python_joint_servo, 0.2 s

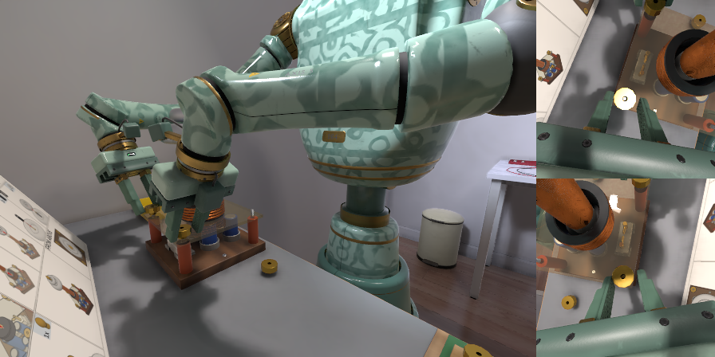R joints 45 23 -35 64 105 -118 -58, 494 -196 880, -21 41 -89, 90 44 -1, 34. L joints 54 15 -72 80 81 -73 -3, 473 -34 879, 10 -45 -89, -98 -18 -2, 35. Torso joints 406. Base. Camera 589 339 1046, -59 -77 -23, -79 61 -2
right.servo_j([0.789, 0.408, -0.608, 1.110, 1.839, -2.053, -1.010])
right.gripper.move(0.034)
left.servo_j([0.939, 0.261, -1.262, 1.394, 1.410, -1.267, -0.050])
left.gripper.move(0.035)
torso.move(0.406)
base.move(0.000, 0.000, 0.000)

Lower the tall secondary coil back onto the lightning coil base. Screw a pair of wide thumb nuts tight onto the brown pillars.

right.servo_j([0.752, 0.414, -0.622, 1.197, 1.836, -2.036, -0.955])
right.gripper.move(0.033)
left.servo_j([0.952, 0.202, -1.264, 1.324, 1.417, -1.264, -0.068])
left.gripper.move(0.034)
